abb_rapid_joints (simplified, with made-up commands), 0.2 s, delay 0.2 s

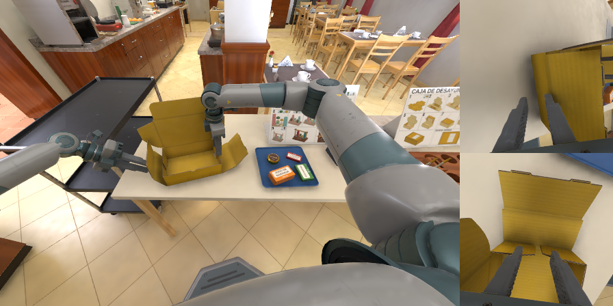R joints 86 26 -93 95 -94 86 -22, 623 -96 86, 1 0 -100, -100 -3 -1, 48. L joints 68 56 -80 94 117 -58 26, 610 215 71, 1 -70 -72, 2 -72 70, 30. Torso joints 643. Base. Head -15 48. Camera 131 -19 606, 64 -18 -74, -27 -96 0
T_ROB_R: MoveAbsJ [86.3,26.1,-92.5,95.2,-94.4,86.0,-22.3], v10, fine, tool0;
T_ROB_R: g_MoveTo 48.0;
T_ROB_L: MoveAbsJ [68.3,55.7,-79.5,94.3,116.5,-58.5,26.0], v10, fine, tool0;
T_ROB_L: g_MoveTo 29.6;
Set_torso [642.8];
Set_base [0.0,0.0,0.0];
Set_head [-15.4,47.9];

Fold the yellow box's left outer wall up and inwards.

T_ROB_R: MoveAbsJ [85.6,26.1,-93.0,95.2,-94.8,85.5,-22.1], v30, fine, tool0;
T_ROB_R: g_MoveTo 49.6;
T_ROB_L: MoveAbsJ [69.3,51.9,-80.5,96.8,116.6,-53.4,30.8], v200, fine, tool0;
T_ROB_L: g_MoveTo 47.1;
Set_base [0.0,-0.1,0.0];
Set_head [-15.2,47.9];
